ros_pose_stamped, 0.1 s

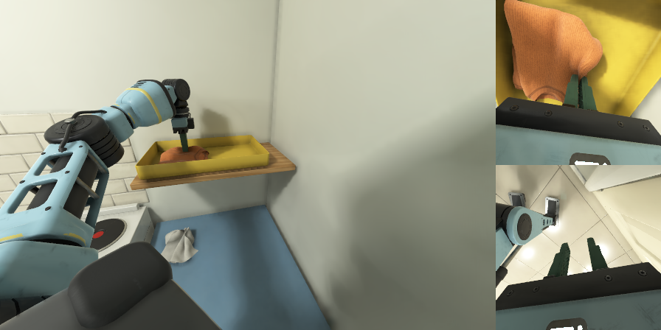R 63 -284 550, 0 0 -100, 35 -94 0, 32. L 445 611 1250, -1 0 -100, 65 76 0, 4. Base. Head 36 26. Camera 88 54 1473, 73 52 -44, 58 -81 0
right_pose: {position: {x: 0.0625, y: -0.2843, z: 0.5504}, orientation: {x: 0.984, y: 0.176, z: -0.002, w: 0.001}}
right_gripper: {position: 0.0319}
left_pose: {position: {x: 0.4446, y: 0.6113, z: 1.2496}, orientation: {x: -0.344, y: -0.939, z: 0.000, w: 0.004}}
left_gripper: {position: 0.0038}
base: {forward: 0.0000, left: 0.0000, turn_left: 0.000}
head: {pan: 0.621, tilt: 0.451}

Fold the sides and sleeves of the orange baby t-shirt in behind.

right_pose: {position: {x: 0.0619, y: -0.2844, z: 0.5500}, orientation: {x: 0.984, y: 0.176, z: -0.002, w: 0.001}}
left_pose: {position: {x: 0.4432, y: 0.6092, z: 1.2630}, orientation: {x: -0.343, y: -0.939, z: 0.001, w: 0.005}}
left_gripper: {position: 0.0017}
base: {forward: 0.0002, left: 0.0000, turn_left: 0.000}
head: {pan: 0.620, tilt: 0.451}
